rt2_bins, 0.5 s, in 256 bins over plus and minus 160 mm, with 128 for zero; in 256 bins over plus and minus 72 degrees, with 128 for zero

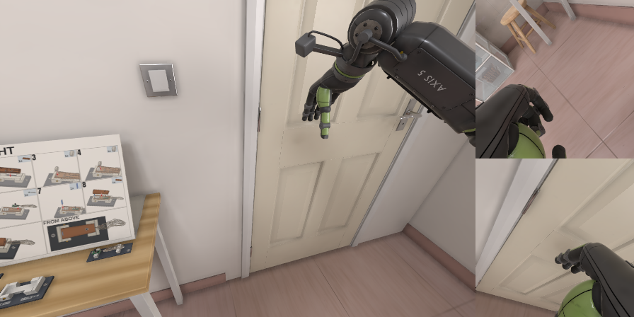R 550 -205 1108, 0 0 -100, 100 0 0, 96, tips 15 -12 123, 21 106 124, 4 106 125, -13 107 122, -28 104 102. L 122 453 329, 0 3 -100, 2 -100 -3, 20, tips 17 -22 106, 17 -72 108, 6 -44 74, -10 -40 66, -22 -39 60. Base. Camera 112 -3 1275, 86 -2 -52, -2 -100 0

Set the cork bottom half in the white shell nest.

0 128 127 128 128 128 128 0 128 128 128 128 128 128 128 128 128 128 128 128 128 128 128 128 128 128 128 128 128 200 128 128 128 128 128 128 128 128 128 128 128 128 128 128 128 147 61 119
